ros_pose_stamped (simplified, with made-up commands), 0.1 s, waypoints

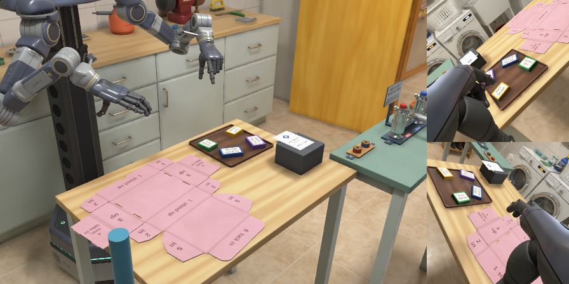R 467 -209 171, 9 20 -98, 87 46 17, 96, tips 14 -36 106, 21 129 107, 4 131 108, -13 130 105, -30 124 85. L 467 211 171, 8 -20 -98, -87 47 -17, 72, tips 15 12 123, 15 -105 124, 6 -44 75, -10 -40 66, -21 -38 60. Base. Camera 1404 -1013 741, -52 71 -48, 80 60 1
right_pose: {position: {x: 0.4667, y: -0.2091, z: 0.1714}, orientation: {x: -0.507, y: -0.855, z: -0.108, w: 0.012}}
right_gripper: {position: 0.0960}
right_thumb: {thumb_x: 0.0142, thumb_y: -0.0363, thumb_z: 0.1061}
right_index: {index_x: 0.0211, index_y: 0.1295, index_z: 0.1071}
right_middle: {middle_x: 0.0038, middle_y: 0.1305, middle_z: 0.1083}
right_ring: {ring_x: -0.0127, ring_y: 0.1301, ring_z: 0.1052}
right_little: {little_x: -0.0304, little_y: 0.1236, little_z: 0.0853}
left_pose: {position: {x: 0.4670, y: 0.2115, z: 0.1714}, orientation: {x: 0.505, y: -0.856, z: 0.110, w: 0.016}}
left_gripper: {position: 0.0720}
left_thumb: {thumb_x: 0.0151, thumb_y: 0.0123, thumb_z: 0.1230}
left_index: {index_x: 0.0150, index_y: -0.1054, index_z: 0.1236}
left_middle: {middle_x: 0.0060, middle_y: -0.0439, middle_z: 0.0746}
left_ring: {ring_x: -0.0102, ring_y: -0.0403, ring_z: 0.0659}
left_little: {little_x: -0.0210, little_y: -0.0385, little_z: 0.0601}
base: {forward: 0.0000, left: 0.0000, turn_left: 0.000}

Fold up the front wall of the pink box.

right_pose: {position: {x: 0.4662, y: -0.2075, z: 0.1719}, orientation: {x: -0.509, y: -0.854, z: -0.106, w: 0.014}}
right_thumb: {thumb_x: 0.0137, thumb_y: -0.0365, thumb_z: 0.1065}
right_index: {index_x: 0.0210, index_y: 0.1296, index_z: 0.1069}
right_middle: {middle_x: 0.0039, middle_y: 0.1301, middle_z: 0.1085}
right_ring: {ring_x: -0.0126, ring_y: 0.1306, ring_z: 0.1047}
right_little: {little_x: -0.0306, little_y: 0.1245, little_z: 0.0840}
left_pose: {position: {x: 0.4665, y: 0.2131, z: 0.1713}, orientation: {x: 0.505, y: -0.856, z: 0.110, w: 0.011}}
left_gripper: {position: 0.0722}
left_thumb: {thumb_x: 0.0151, thumb_y: 0.0120, thumb_z: 0.1231}
left_index: {index_x: 0.0148, index_y: -0.1057, index_z: 0.1241}
left_middle: {middle_x: 0.0066, middle_y: -0.0438, middle_z: 0.0748}
left_ring: {ring_x: -0.0104, ring_y: -0.0404, ring_z: 0.0659}
left_little: {little_x: -0.0205, little_y: -0.0385, little_z: 0.0606}
base: {forward: 0.0024, left: -0.0050, turn_left: 0.000}
